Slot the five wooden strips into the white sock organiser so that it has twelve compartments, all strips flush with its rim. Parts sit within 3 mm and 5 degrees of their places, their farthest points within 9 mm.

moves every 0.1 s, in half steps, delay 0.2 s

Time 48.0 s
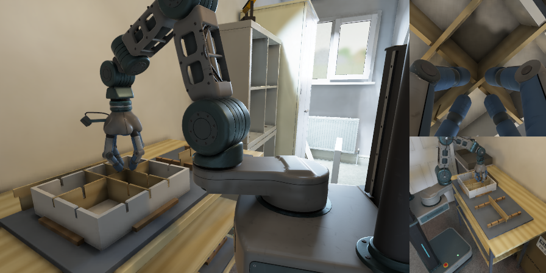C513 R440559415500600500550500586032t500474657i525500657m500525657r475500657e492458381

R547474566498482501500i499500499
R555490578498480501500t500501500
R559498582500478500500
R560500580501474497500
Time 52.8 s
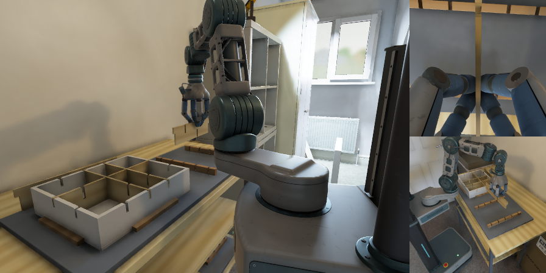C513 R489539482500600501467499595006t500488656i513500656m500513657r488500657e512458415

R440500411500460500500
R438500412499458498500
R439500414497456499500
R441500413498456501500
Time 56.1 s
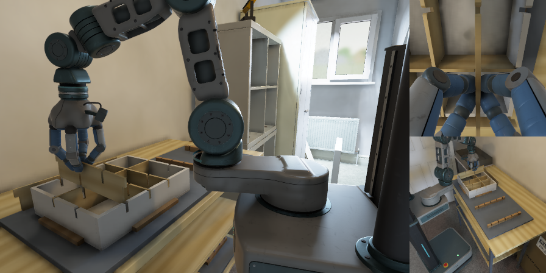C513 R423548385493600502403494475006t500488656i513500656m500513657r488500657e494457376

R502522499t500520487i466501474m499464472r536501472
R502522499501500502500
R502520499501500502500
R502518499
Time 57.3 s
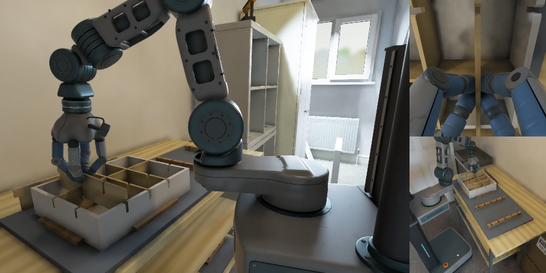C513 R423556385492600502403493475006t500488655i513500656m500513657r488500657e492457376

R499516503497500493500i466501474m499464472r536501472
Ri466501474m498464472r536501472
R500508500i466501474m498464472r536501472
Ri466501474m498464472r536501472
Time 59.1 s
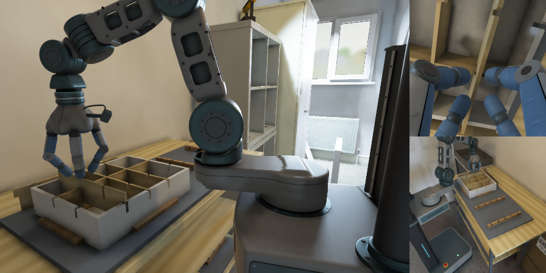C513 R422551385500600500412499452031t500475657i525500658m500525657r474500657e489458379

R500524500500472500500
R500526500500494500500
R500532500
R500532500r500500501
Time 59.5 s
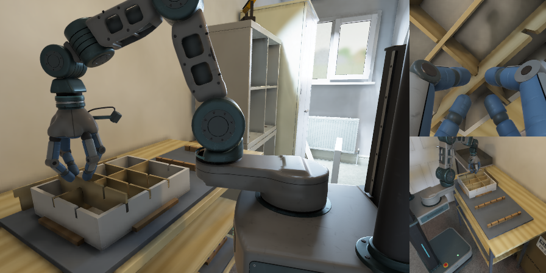C513 R422553385500600500449500414031t500475657i525500658m500525657r475500657e488459381

R502528499
R502522499
Rr499500501
hold
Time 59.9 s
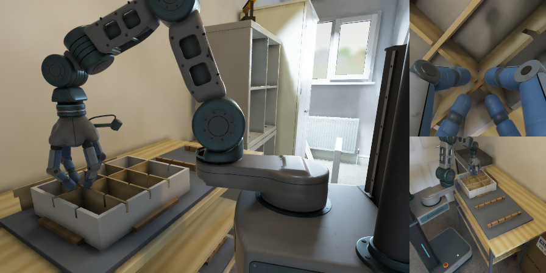C513 R422559385500600500449499414031t500475657i524500657m500525657r476500657e486460381

hold
R501494502499500498500t500497501i505500501m500502501r496500502
R496478506499496498500r495500502
R478462524500482500500i503500500r496500500
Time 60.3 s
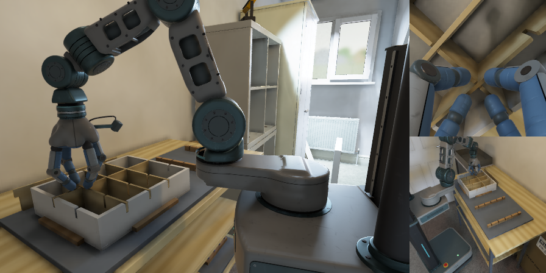C513 R422559385500600500449500414031t500475657i524500657m500525657r475500657e485460381

R462460545500466500500m500501500r499500499
R444476564500450500500i499500500r501500499
R435492573500440500500
R432500577500436500500
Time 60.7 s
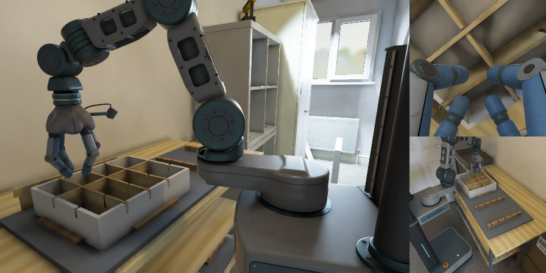C513 R416551392500600500467500406035t500472658i528500658m500527658r472500658e484460384

R434504576501440502500
R440512569501454502500
R450520557501468502500
R467528533501484502500
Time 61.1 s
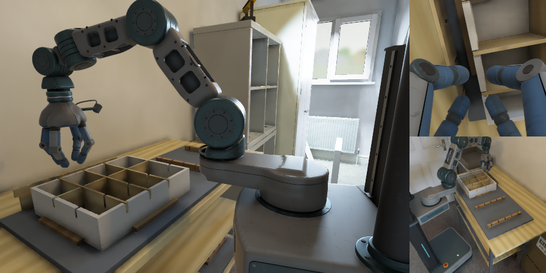C513 R402551408501600500511500401036t500472658i527500658m500527658r472500658e471469393

R488530512
R499518503
R500506500501500502500
hold
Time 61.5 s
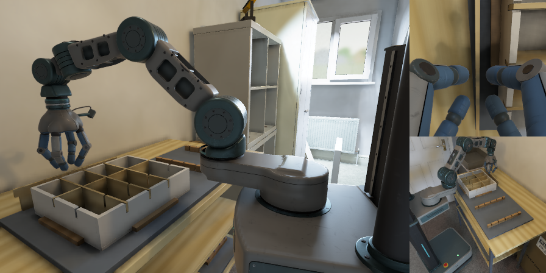C513 R396557414501600500521500402036t500472658i527500658m500527658r472500658e464476398

hold
R502512499t500506500i494500500m500495500r506500500
R502526499
R500534500498500501500t500506500i494500500m500495500r506500500
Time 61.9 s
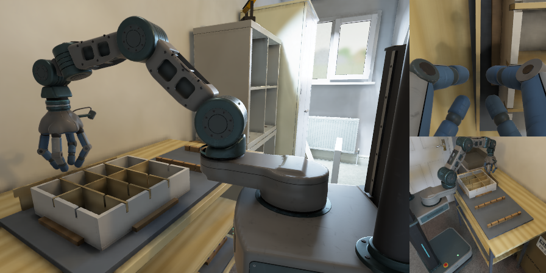C513 R396557414500600500522500402036t500472658i527500658m500527658r472500658e464476397

R500532500t500506500i494500500m500495500r506500500
R501524502t500506500i494500500m500495500r506500500
R500516500t500506500i494500500m500495500r506500500
Rt500506500i494500500m500495500r506500500
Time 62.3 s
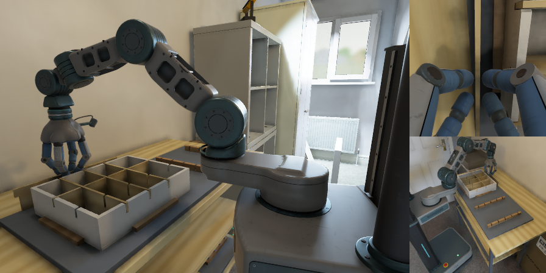C513 R396564414500600500522500402023t500480658i521500658m500521658r479500658e463477398

Rt500506500i494500500m500495500r506500500
Rt500501499i499500499m500494500r501500500
Rt500511494i484500491m500486492r515500492
Rt500520487i470500480m500473482r528500481
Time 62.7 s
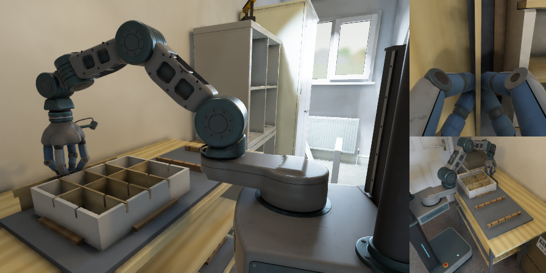C513 R396566414500600500522500402011t500486659i516500659m500516658r485500659e463478398

Rt500527481i461500470m500464471r538500470
Rt500525483i463500471m500465473r536500472
Rm500466474
R500496500i464500472
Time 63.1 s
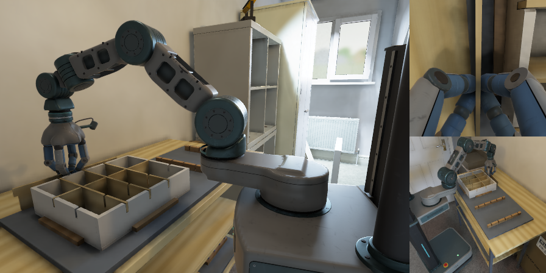C513 R396566414500600500522500402006t500488657i513500657m500513657r488500657e463478398

R500482500
R500464500
R500444500
R502428499
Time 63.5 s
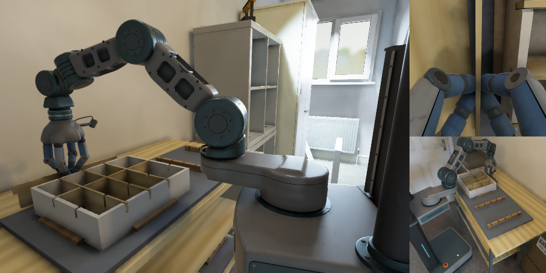C513 R396564414500600500522500402006t500488657i513500657m500513657r488500657e463477398

R507414497
R520408491
R551428476
R578458463
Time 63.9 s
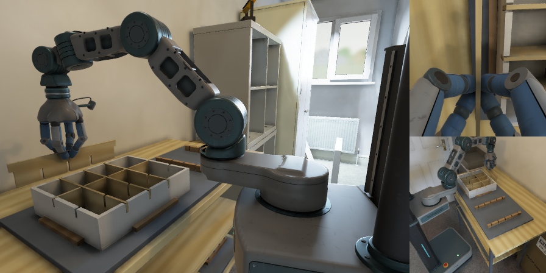C513 R397547414499600500522500402006t500488657i513500657m500513657r488500657e466474397

R595482457501498497500
R598494455
R600500454497496499500
R600500454
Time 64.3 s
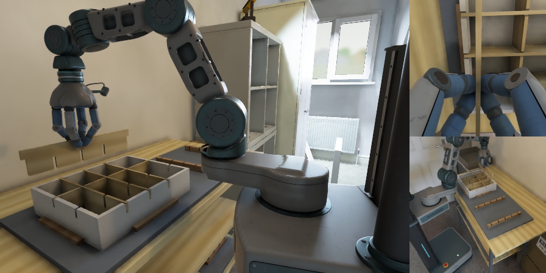C513 R414539406499600500522500403006t500488657i513500657m500513657r488500657e482463393

R600500454495498503500
R597502453495498503500
R593508458494498501500
R580516464
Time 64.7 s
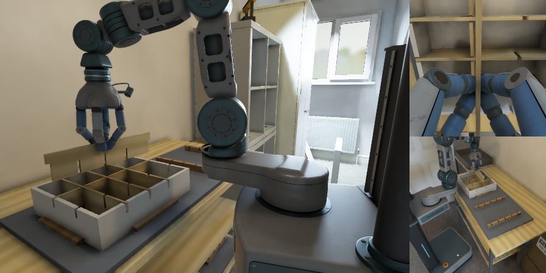C513 R433539397498600498524499403006t500488657i513500657m500513657r488500657e504456389

R552526475
R525528488
R509520496
hold
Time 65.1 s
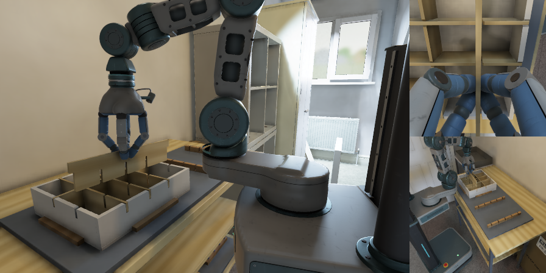C513 R450543389497600496525497403006t500488657i513500657m500513657r488500657e520456387

hold
hold
R499504503499498498500
R499510503
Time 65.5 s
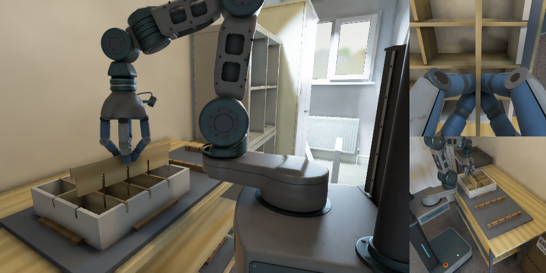C513 R451544389497600496525496403006t500488657i513500657m500513657r488500657e520456388

R499516503
R500518500
R500518500498498501500
R500518500
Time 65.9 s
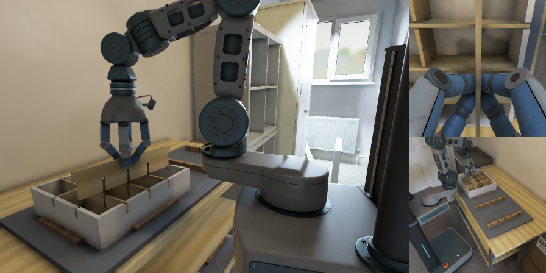C513 R450547390498600495526496403006t500488657i513500657m500513657r488500657e519456388

R502520504498500501500t500523485i464499472m501466473r535499472
R502522504496500502500
R502520504
R504518503i464499473m501466473r535499473
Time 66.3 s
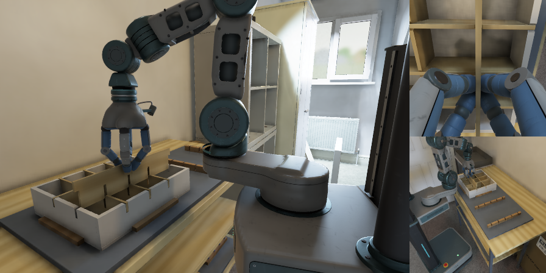C513 R450551389497600494526495404005t500488656i513500657m500513657r488500657e517456388

R504516503498502501500i464499473m501466473r535499473
R504514505496502502500i464499473m501466473r535499473
R505512506i464499473m501466473r535499473
R506510508500500500500i464499473m501465473r535499473
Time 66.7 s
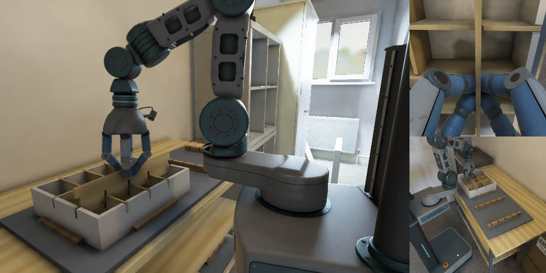C513 R450554390497600493526494404006t500488656i513500657m500513657r488500657e516456389

R503512507502500499500i464499473m501466473r535499473
R505514506503502496500i464499473m501466473r535499473
R504516503505502496500i464499473m501466473r535499473
R501516502506502495500i464499473m501466473r535499473
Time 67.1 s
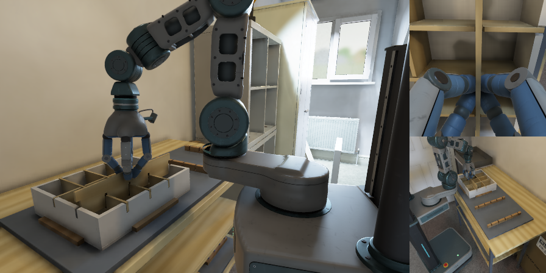C513 R450556390497600494527495404005t500488656i513500657m500513657r488500657e515456389

R500514500507500497500i464499473m501466473r535499473
R499514498505500497500i464499473m501466473r535499473
R499510498i464498472m501466473r535499472
R500506500502500499500i464498472m501466473r535498472
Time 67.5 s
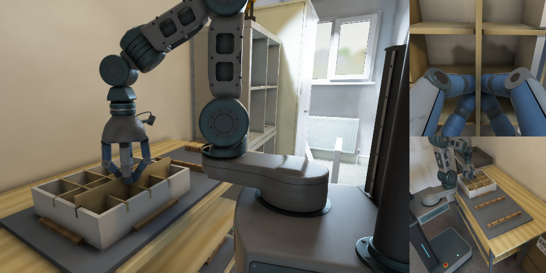C513 R450558390500600499526499404005t500488656i513500657m500513656r488500657e512456388

Ri464498472m501466473r535498473
Ri464498472m501466473r535498473
Rt500517490i471499481m501473481r527499481
R500502500t500506497i490499495m500490495r510499495
R500500500t500499500i501500500m500501500r499500500
R500496500t500497500i503500500m500503500r497500500
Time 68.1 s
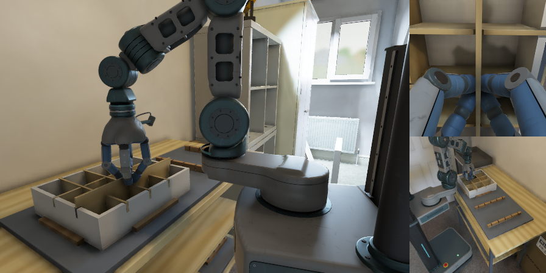C513 R450559389500600499526500403006t500488657i513500657m500513656r488500656e511456387

R500492500t500495499i505500499m500505499r495500499
R499480498500502500500t500489499i510500499m500511499r489500499
R499470498500504500500t500488500i511500499m500512500r488500500
R497468499500514500500t500493501i506500500m500506501r493500501
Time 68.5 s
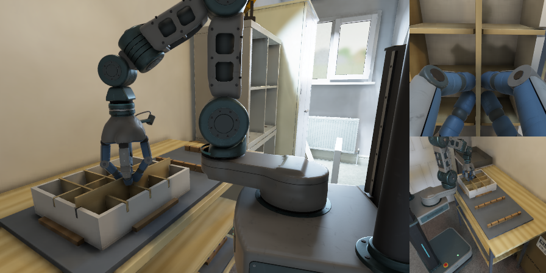C513 R450558389500600500526500403016t500483656i518500657m500518657r483500657e512456387

R499474498500530500500t500499501m500501501r498500501
R499484498500560500500i499500501
R500494500500584500500
R500506500500588500500
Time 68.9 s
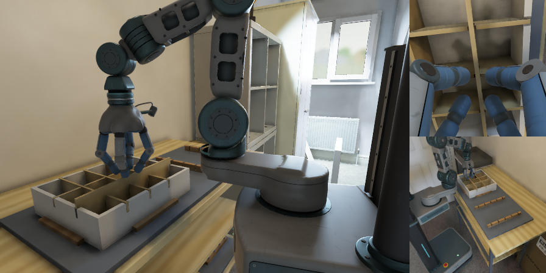C513 R450552389500600500509500400032t500474657i526500657m500526657r475500657e515456386

R500514500500576500500
R500526500499544498500
R500534500
R500536500
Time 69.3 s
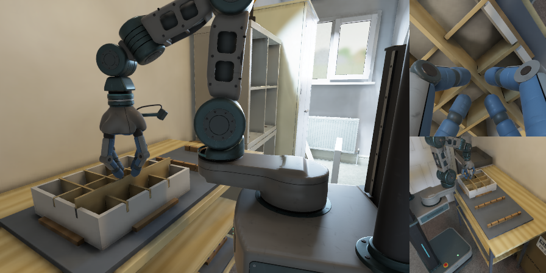C513 R450553389500600500452499412031t500475657i525500658m500525657r475500657e515456383

R500532500
R500522500
Rt500499501
R500512500500500500500
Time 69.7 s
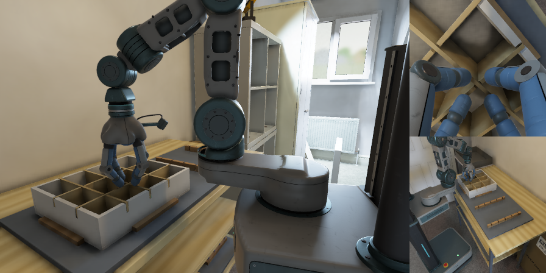C513 R450559389500600499450500414030t500476657i525500657m500525657r475500657e511456383

Rt500498501
Rm500501501
R500510500t500491501i507500500m500507501r493500501
R500496500501498502500t500477500i521500500m500522500r479500500
R502474499500498504500t500472500i526500500m500527500r474500500
R502446499502500514500t500482500i516500500m500518500r482500500
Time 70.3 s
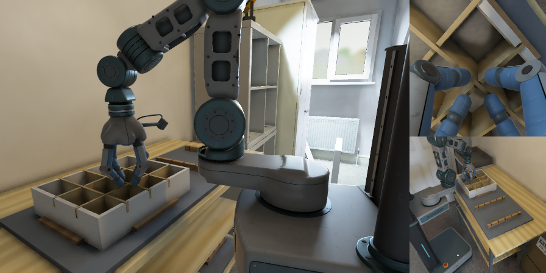C513 R450559389500600500449500414035t500473657i527500657m500527657r473500657e511456383

R503428501505500524500t500498500i504500500m500505500r495500500e592516485
R504424500507500528500t500505500m500498500r502500500e601524485
R504428498507500528500m500497500
R502442499504498518500r502500500
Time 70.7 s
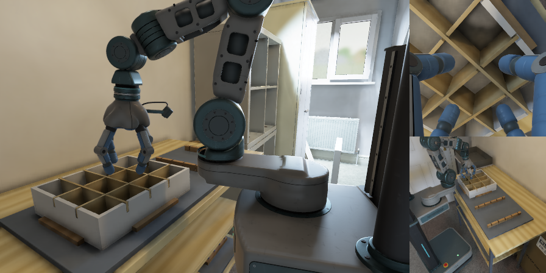C513 R450547389487599502450495414077t500452657i546500657m500548658r453500657e524457381

R500460500502498508500i499500500
R497480499m500499500
hold
R500500500
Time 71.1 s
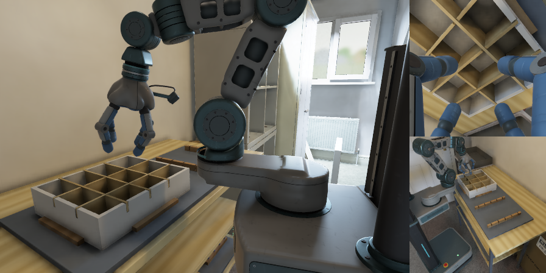C513 R450536389475597505451492413071t500455657i545500657m500545658r455500657e538462380

hold
hold
hold
hold
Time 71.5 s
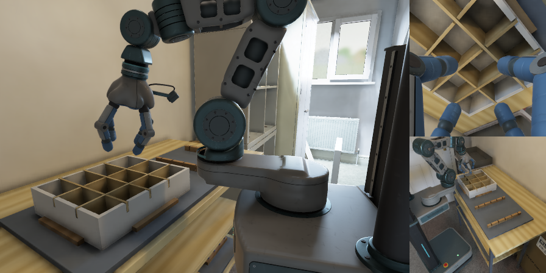C513 R450535389475597505451492413071t500455657i545500657m500545658r455500657e538462380

hold
hold
hold
hold
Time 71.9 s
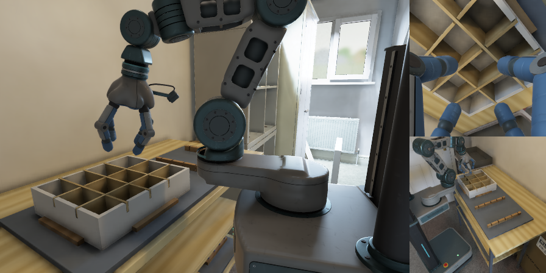C513 R450535389475597505451492413071t500455657i545500657m500545658r455500657e538462380

hold
hold
hold
hold
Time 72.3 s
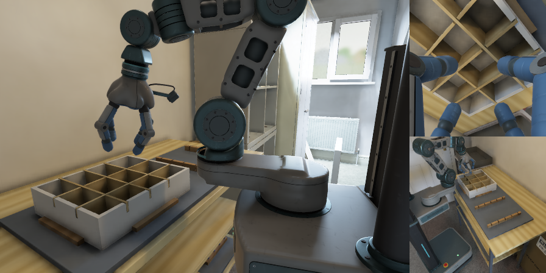C513 R450535389475597505451492413071t500455657i545500657m500545658r455500657e538462380

done
